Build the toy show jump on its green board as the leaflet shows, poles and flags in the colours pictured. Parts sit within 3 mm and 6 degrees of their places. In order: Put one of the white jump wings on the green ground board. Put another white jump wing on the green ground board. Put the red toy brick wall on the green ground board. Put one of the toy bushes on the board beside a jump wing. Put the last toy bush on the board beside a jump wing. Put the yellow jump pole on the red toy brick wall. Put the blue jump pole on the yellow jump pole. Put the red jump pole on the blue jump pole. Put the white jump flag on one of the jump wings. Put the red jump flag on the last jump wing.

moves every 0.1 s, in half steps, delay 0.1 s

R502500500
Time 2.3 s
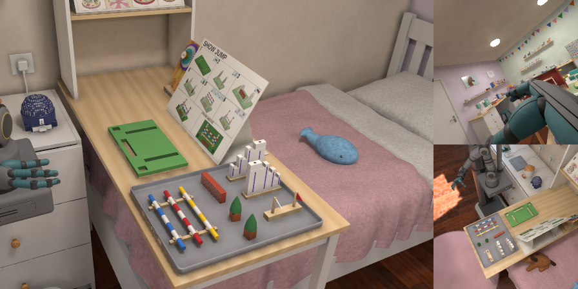C530 R430623432589508545545472415081t513490603i518589604m503590605e372574487

B503496500
B511487500
B521475499
B529465499
B534459499
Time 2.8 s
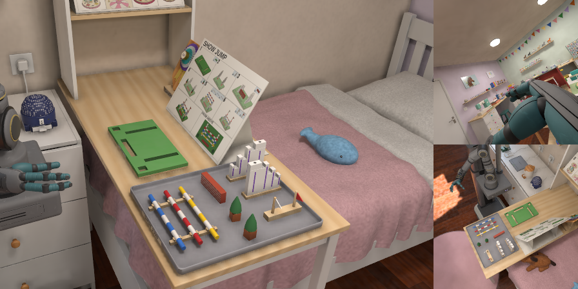C530 R439623429589507545545472415081t513490603i518589604m503590605e379574484

R502500500 B534459499
B530463499
B523472500
B513484500
hold
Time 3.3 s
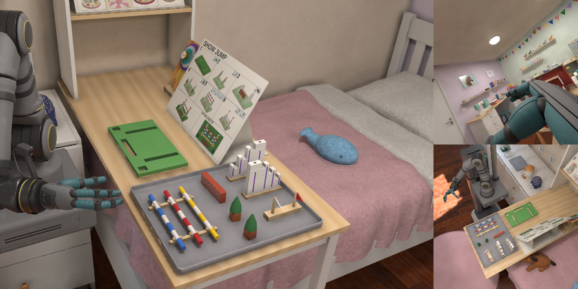C530 R460623421589507545545472415081t513490603i518589604m503590605e403574475

hold
hold
hold
hold
hold
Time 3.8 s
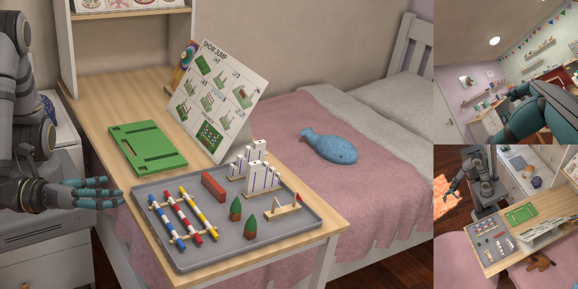C530 R461623420589507545545472415081t513490603i518589604m503590605e404574474

hold
hold
Ri501500500
Rm501500500
Ri502500500m502500500
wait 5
R504504498
R504514498e498512504
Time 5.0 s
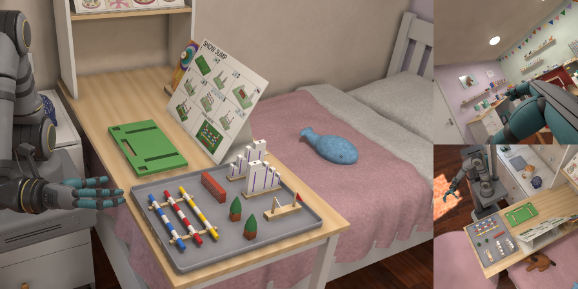C530 R461623420589507545545472415081t513490603i520589604m505590605e404574474

R504528500e498526504
R504544500e498542504
R502556500e498550500
R502566498e498556494
R502568498e498556494
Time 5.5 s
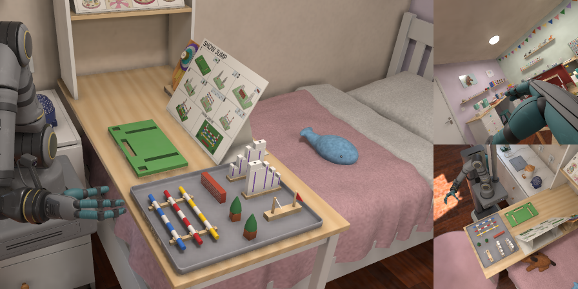C530 R461631420589507545545472415081t513490603i520589604m505590605e404581473

R504564498e498556496
R504558500e498554502
R504556500e498554504
R504556500e498554504
R504554498e498554506
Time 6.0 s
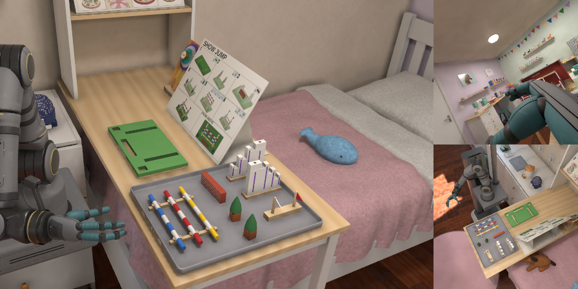C530 R462643420589507545545472415081t513490603i520589604m505590605e404593472

R504556498e500554504
R502556498e500554504
R502558500e498554504
R502556500e498554506
R504556500e498554504
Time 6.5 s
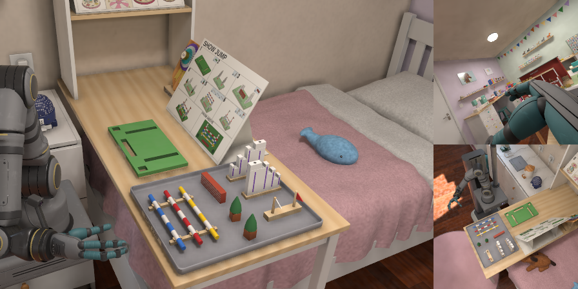C530 R461654420589507545545472415081t513490603i520589604m505590605e404604472

R504554500e498554506
R504548498e499554512
R502534498e497544516
hold
hold
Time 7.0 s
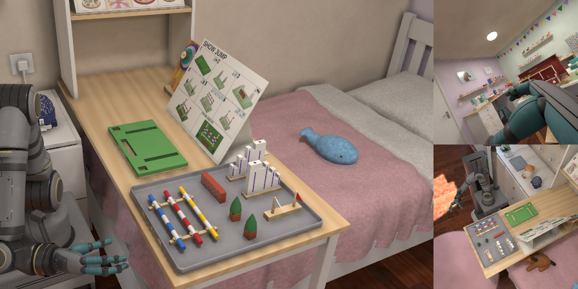C530 R461662420589507545545472415081t513490603i520589604m505590605e404613474

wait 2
R504504500
hold
Rt500501500i500497501m500499500
R504496500500498504500t500506501i500491501m500493500
R506484500500496508500t500511501i500486501m500488500
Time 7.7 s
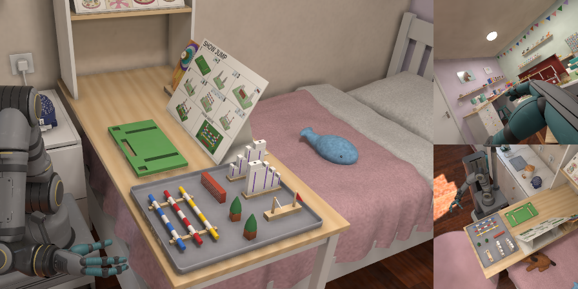C530 R462663420589508545545472415081t513491604i520585605m505588605e404614474

R518470505501490518500t500515501i500488500m500488500
R533460510499484526500t500513500i500490500m500488500
R549460520498480534500t500512500i500489500m500488500
R559464529498478540500t500512500i500489500m500488500
R568472535498478542500t500512500i500489500m500488500
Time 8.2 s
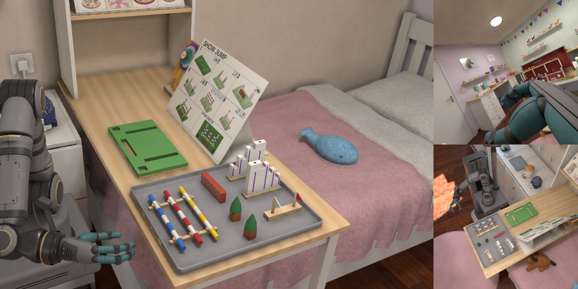C530 R468656423581523554558481421044t513511605i520566606m505568605e404613483

R572480541498476542500t500505500i500498500m500498500
R574484545496476542500t500499500i500499500m500499500
R574488550494476542500t500502500i500498500m500496500
R577490554494476542500t501510498i500493499m500494499
R579492558494476542500t500501500i500498500m500499500
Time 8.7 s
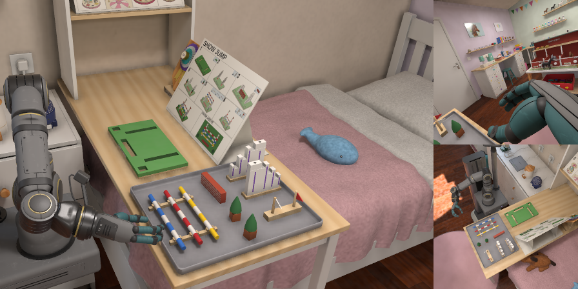C530 R481653433560546565574499433030t513518604i520560605m505561605e405613488

R581494564494478542500t500502500i500498500m500498500
R581494570492478542500t499498500i500501500m500499500
R584494580490478543500
R588494588488478543500
R591494598488480541500
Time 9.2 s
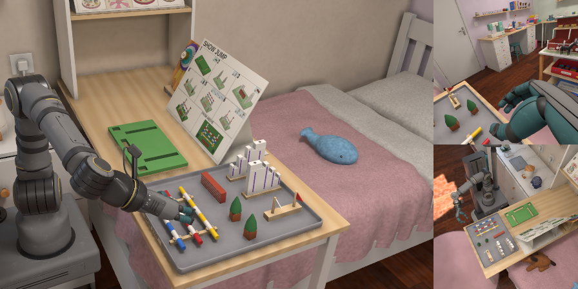C530 R495652447535562570581517444027t513519604i520559605m505559605e406613486

R591494608486482537500
R588492616485486531500
R584492620485490525500
R578492624485496519500
R572492627485502513500
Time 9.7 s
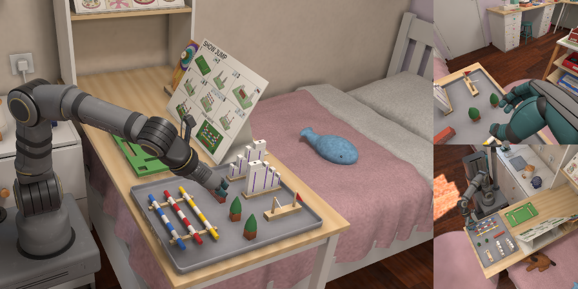C530 R512651472510576565581532450027t512519604i520559605m505559605e413614479

R566490629484508507500
R560490631484512501500
R555490636484518495500
R551492638485522489500
R545496640487528483500e521504519
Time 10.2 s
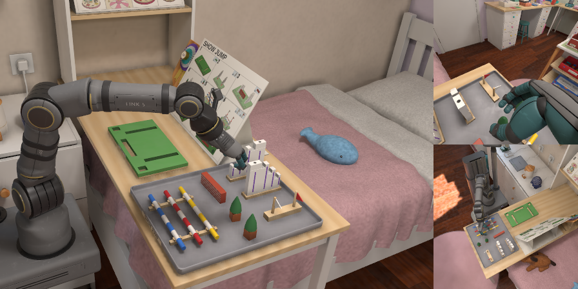C530 R523650498514583555575527440027t512519604i520559605m505559605e419615479

R541498640487532479500
R537504638489536475500
R535510637491538472500
R532524625493538470500
R529534611493536472500
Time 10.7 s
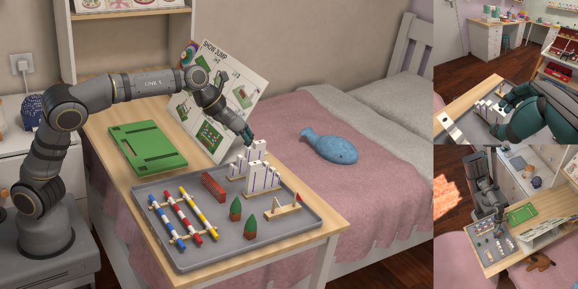C530 R531651525538583542562511422027t512519604i520559605m505559605e429618484

R526544587495530474500
R523550565497524478500
R520548541497518484500
R515540523497512488500
R511528512
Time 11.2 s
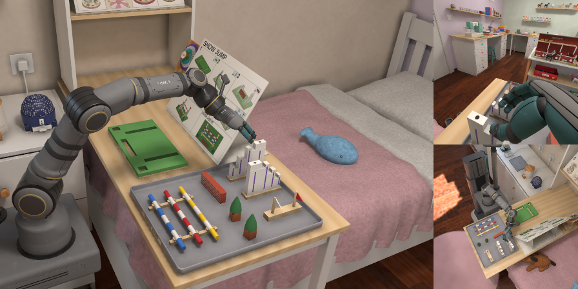C530 R535659538555577531549501413027t512519604i520559605m505559605e437623492

hold
hold
hold
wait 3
R506502498
R508504498
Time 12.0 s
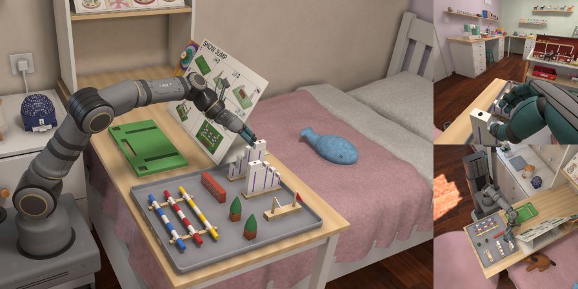C530 R536661538557576530548499412027t512519604i520559605m505559605e438624493

hold
hold
R504502500
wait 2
R504522504500502500500
R506542506
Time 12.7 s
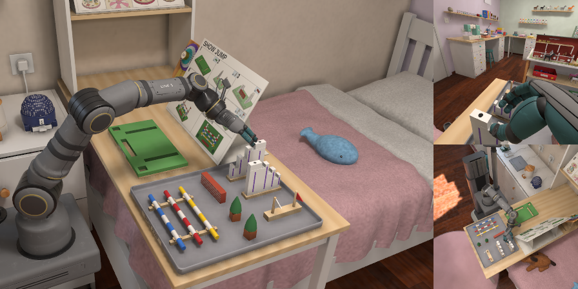C530 R536662538557576530548499412027t512519604i520559605m505559605e439624493

R508558506
R508564506
R510560504502500502500
R512556503
R514546505
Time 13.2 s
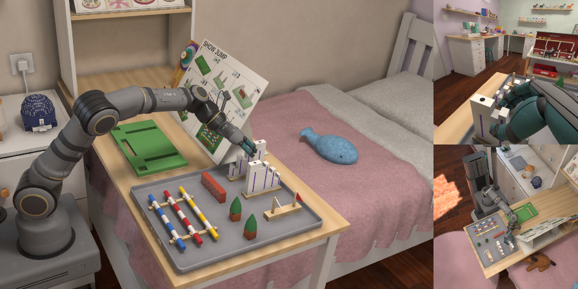C530 R538673539557576530547500412027t512519604i520559605m505559605e441626494

R512538507
R510526504
hold
hold
R504504500
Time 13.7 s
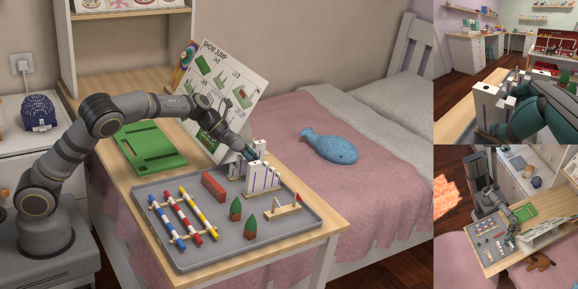C530 R539678540557576531547500412027t512519604i520559605m505559605e443628495

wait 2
Rt500504500i500496500m500496500
hold
Ri500495500m500496500
Rt500503500i500495500m500495500
Ri500495500
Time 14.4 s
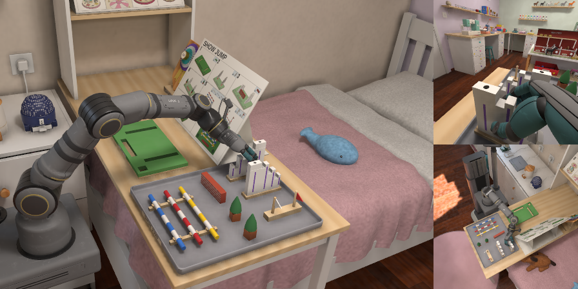C530 R539678540557576531547500412019t513523604i520555605m505555605e443628495

Rt500503500i500495500m500495500
Ri500495500m500495500
Rt500498500i500495500m500495500
Rt501505499i500498499m500499499
Rt501512497i499497498m500497498
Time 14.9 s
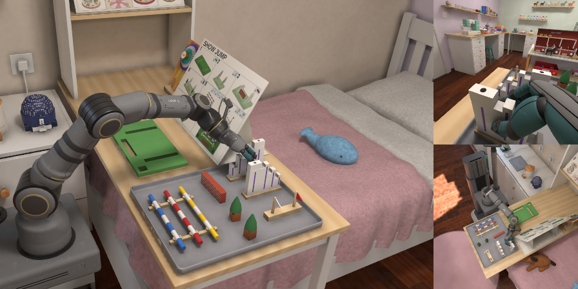C530 R539678540557576531547500412014t512522604i520548606m505549606e443628495

Rt502519495i499495498m500496497
Rt502516495i498494498m500494497
R502494500i498491497m499492496
R502480500e496494494
R500464500500504502500
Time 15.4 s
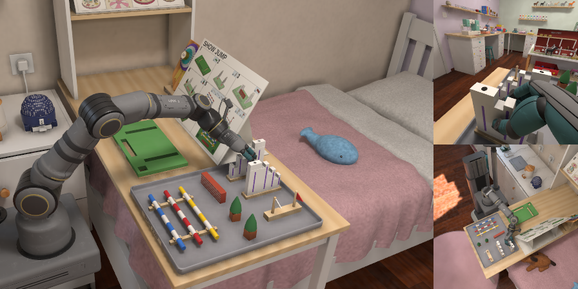C530 R539678540557576531547500412011t513526604i520550605m505550605e443628495

R494454500498508502500m500492497
R476446507496514504500
R451442514494520504500
R421444526492526508500
R398448539492528508500
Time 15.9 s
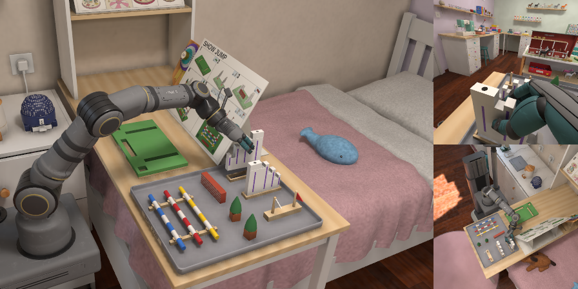C530 R534667541558578524539499408011t513526604i520549605m506550605e441626497

R382460550492528510500
R375468560494526508500
R375480566496522508500
R375490572498518508500
R377496576500512508500
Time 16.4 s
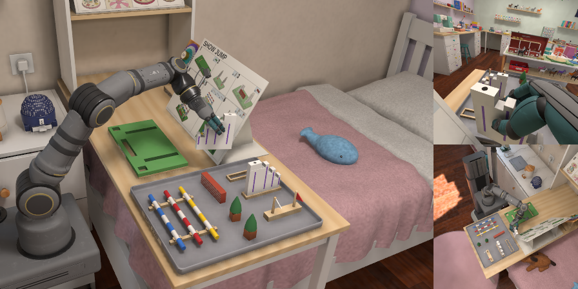C530 R510660551556582511523498403011t513526604i520549605m506550605e435625505

R378502578502504508500
R382508580504498508500e462498542
R384512584506492506500e454498542
R386516586508488506500e452498540
R388520587510484504500t501515495e454498536
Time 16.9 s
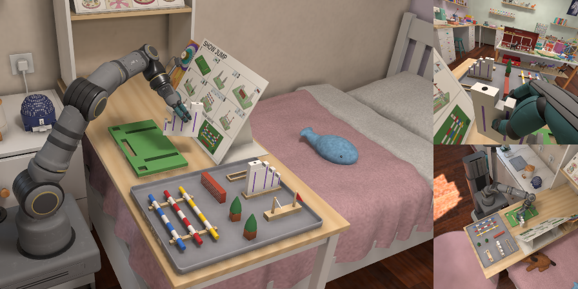C530 R485661567553584513522501403011t513526604i520549605m506550605e428625513

R394524585510480504500e456500534
R400526583512478503500e463504532
R410528578512476503500
R423528570510478504500
R439526557508480502500
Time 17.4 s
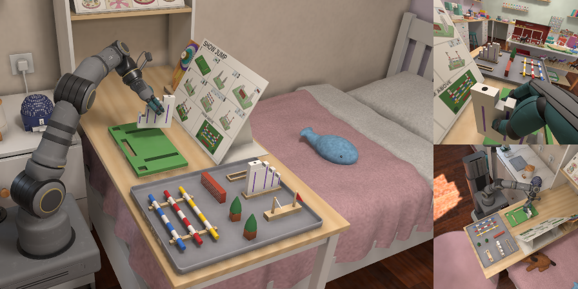C530 R464666585549583526536508407011t513526604i520549605m506550605e421625519

R454524544508484502500
R467522530506488502500
R483520517504492502500
R492516508
hold
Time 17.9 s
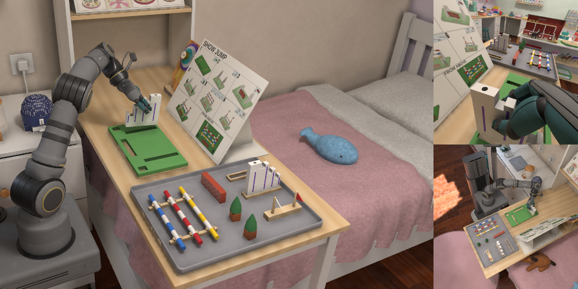C530 R455670593545583534544512411011t513526604i520549605m506550605e420626521

hold
R502502498500498500500
hold
hold
hold
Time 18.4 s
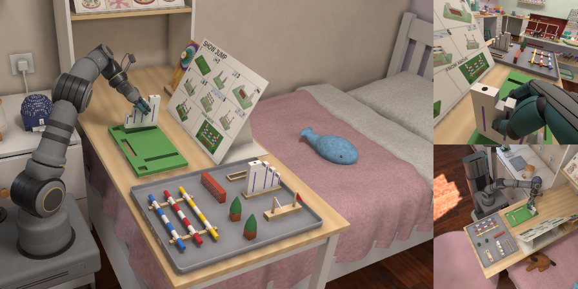C530 R455671593545582535545513412011t513526604i520549605m506550605e420626520

hold
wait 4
R504504498502500502500
R504508498502502502500
R506512496504502504500
R506514494
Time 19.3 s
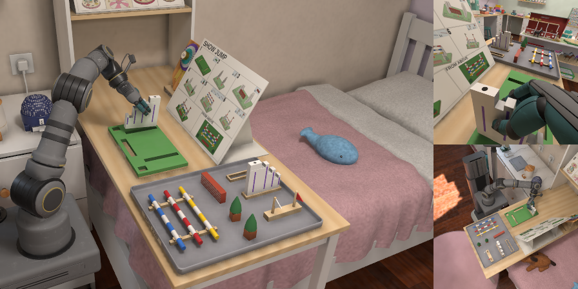C530 R455672593544582535545514412011t513526604i520549605m506550605e420626520

R504514496
R504512496
R504508496498500500500
R504506498494500498500
R502504504488500495500
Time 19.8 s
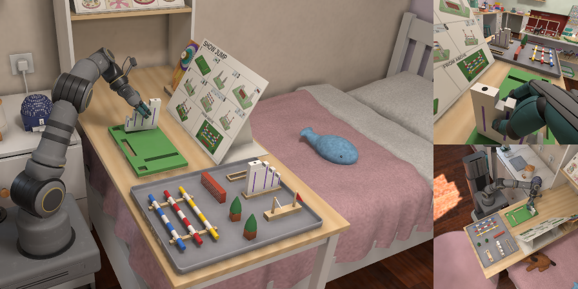C530 R456674592544583535544514411011t513526604i520549605m506550605e420626520

R498504510482498491500
R499504512484498491500
R500506508490498492500
R500506504498500492500e485506513
R498506498503500488500
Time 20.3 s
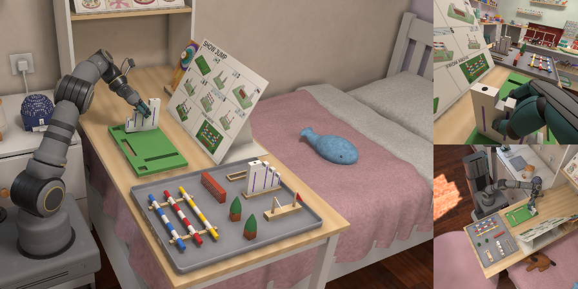C530 R455675594548583528546504411011t513526604i520549605m506550605e420629524

R494506496505500486500
R492508494507500486500e470490497
R494508496506500490500e468490500
R496508496e470492501
R500510496i499492497m499492496e478496503
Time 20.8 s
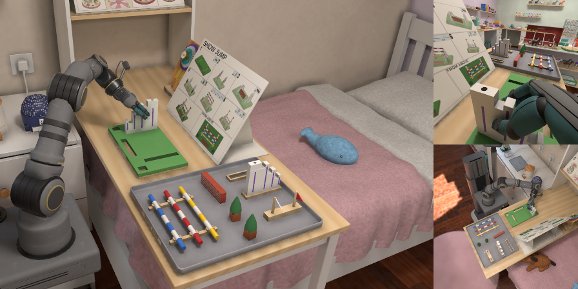C530 R454676593555577531546503411011t513526604i520549605m506550605e415627523

R502514498e482500505
R502512498e484502505
hold
hold
hold
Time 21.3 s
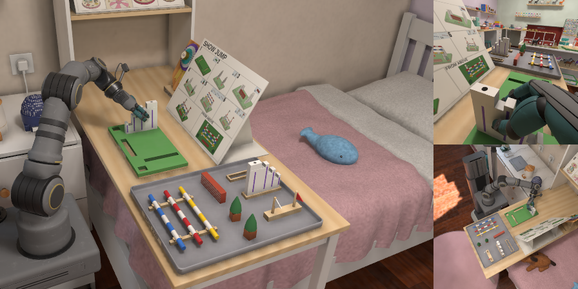C530 R454677593555577531546503411011t513526604i520549605m505550605e412627524

hold
Rt500511497i499495498m499494497
Rt500504499i500498499m500498499
R502500498t500499500i500501500m500501500
R500498498t500499500i500501500m500501500
R498488496t500498500i500502500m500502500
R494474494t500498500i500502500m500502500
R488452493502500500500t500494500i500507500m500507500
R486434495504500500500t500493500i500509500m500508500
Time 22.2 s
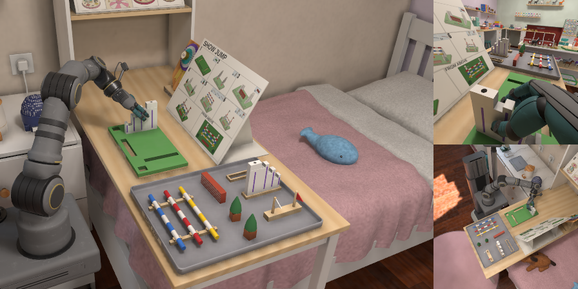C530 R453675592555577531546503411017t513523604i520552605m505553605e412626522

R494416502506502500500t500496500m500507500
R509408512508502500500
R533412514508502500500
R555420511510502500500
R580434498510502500500
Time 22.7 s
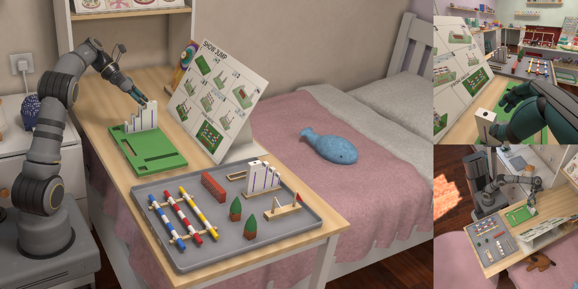C530 R454658594555576534545507411030t512518604i520561605m505560605e412625522

R599444481510502500500
R614458458508502502500
R621470442
R623482426502500504500
R620490416500500504500
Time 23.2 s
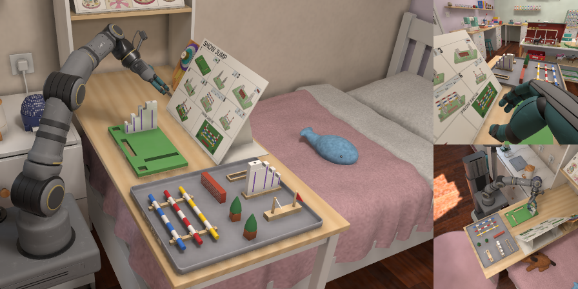C530 R474648589555574537544512411030t512518604i520561605m505561605e417623517

R614498408500498506500
R611504403498498506500
R607508399496498508500
R605510395492500508500
R603512393492498508500
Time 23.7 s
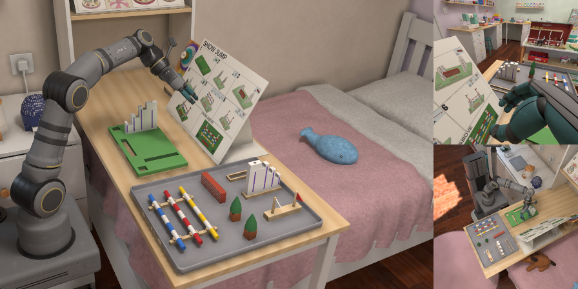C530 R496648570552577537544513411030t512518604i520561605m505561605e420620508

R601516391490498508500
R597518391488498509500
R595520389488498511500
R593522389486498511500
R593524387486498511500
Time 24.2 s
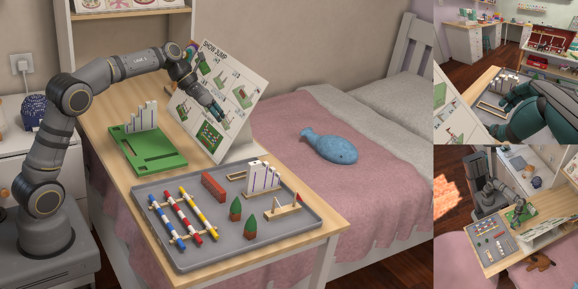C530 R516651548546583532545510411030t512518604i520561605m505561605e425619503

R589526388486498511500
R587528388484498509500
R579528396486498509500
R572528406486498509500
R560528421488498507500
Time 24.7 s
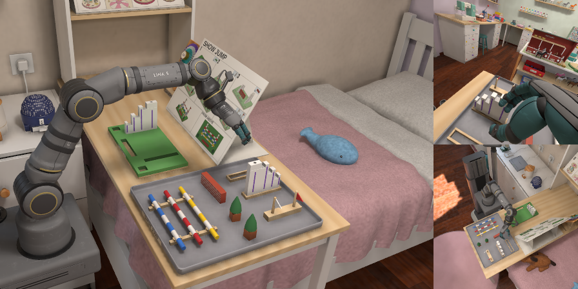C530 R533656526539589524546504411030t512518604i520561605m505561605e433622501

R549526436490498504500
R536524456492498504500e517506487
R525522473e512504489
hold
R510510494
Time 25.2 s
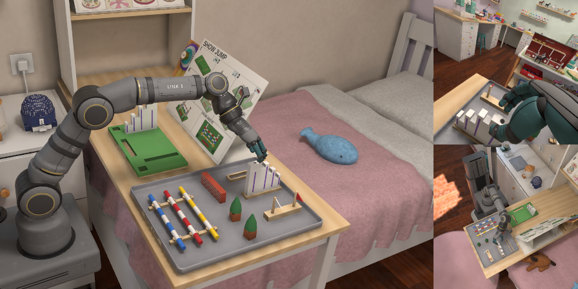C530 R540661516536591519547500412030t512518604i520561605m505561605e438625499

hold
hold
hold
R506516504498498498500t500502500i500498500m500499500
R510530506498498496500t500504500m500498500
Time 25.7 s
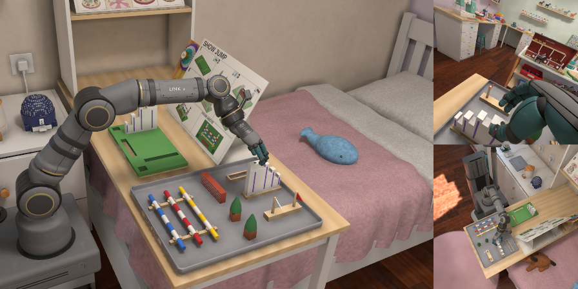C530 R541662515536591519547500412030t512518604i520561605m505561605e439625499

R514548507t500501500i500499500m500499500
R516558505500500500500t500505499i499497499m500497499
R516560503500502504500t500499500i499500500m501500500
R514556503m500501500
R512546503i500501501m500501501
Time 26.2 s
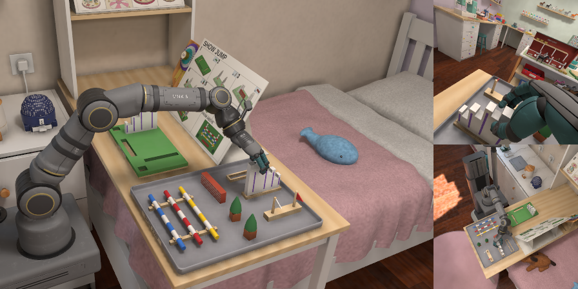C530 R543672517536591518547499412025t513521604i519558605m506559605e441627500

R510536504
R508524502
hold
hold
hold
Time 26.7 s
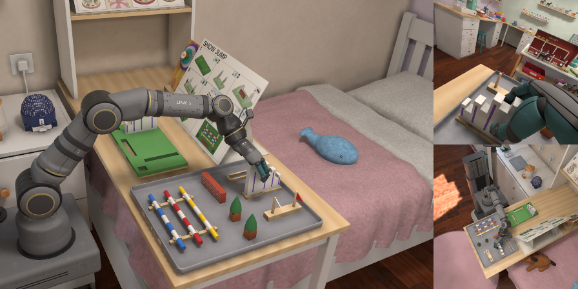C530 R544677517536592518547499412027t512520604i520559606m505559606e442628501

hold
Rt500504500i500493499m500494499
hold
Rm500494500
Rt500504500i500495500m500495500
Rm500495500
Rt500503500i500496500m500495500
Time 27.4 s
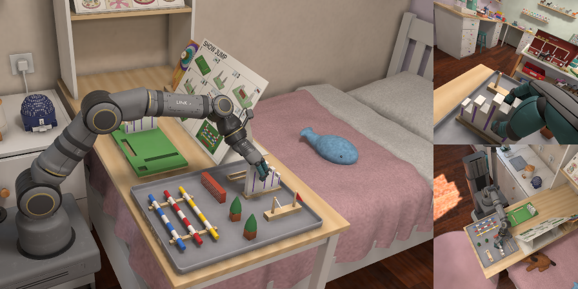C530 R544677517536592518547499412015t513524604i520551605m505552605e442628501

Rt500499500i500499500m500499500
Rt501506499i500498499m500498499
Rt501513496i499495498m499495497
Rt502517494i499493497m499493496
R504494500t501515495
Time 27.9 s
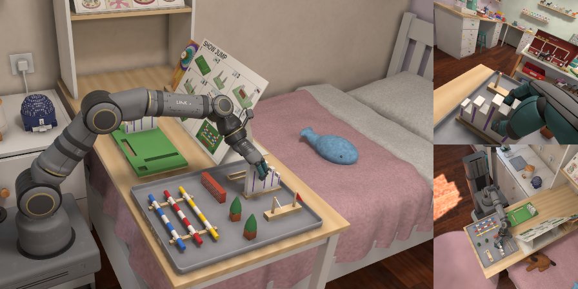C530 R544677517536592518547499412012t513525604i520550605m505550605e442628501

R504480500t501515495i499492497m500492496
R502468500500498500500m500492497
R500464498502494502500
R496454498504486506500
R490442498504478510500
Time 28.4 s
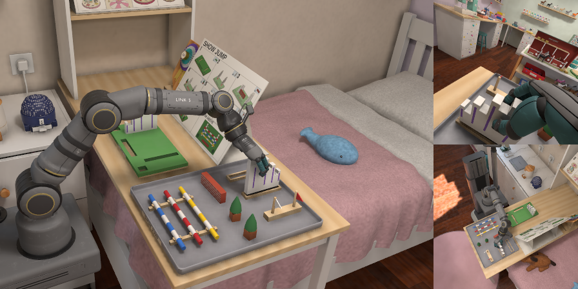C530 R544672517535592519548500412011t513526604i520549605m506550605e441627500

R478422501507466514500
R464402504511452516500
R452390508515438515500
R443388513517430513500
R437396517517424511500
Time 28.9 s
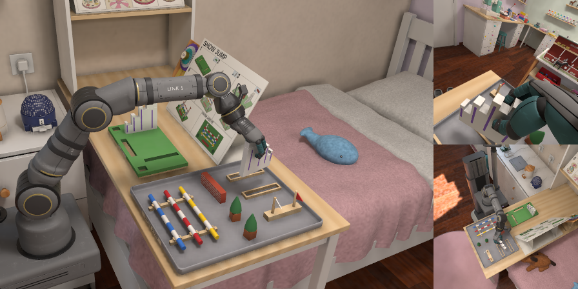C530 R537655518519593533571511430011t513526604i520549605m506550605e435622492

R433408521518422507500
R431422525518420503500
R431432529518420499500
R432446533516420497500
R432460535514420495500
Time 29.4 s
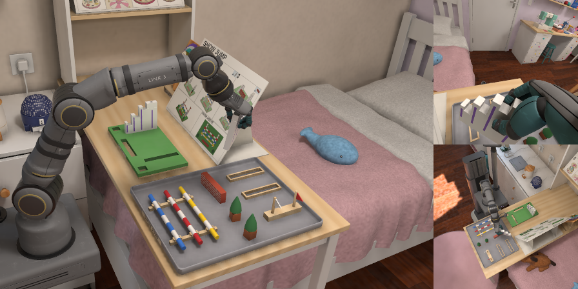C530 R522637523493588547596519478011t512526604i520549605m506550605e428618486

R432472539514420493500
R432482539512420491500
R434494541512420489500
R434502543510418490500
R436512543508420490500
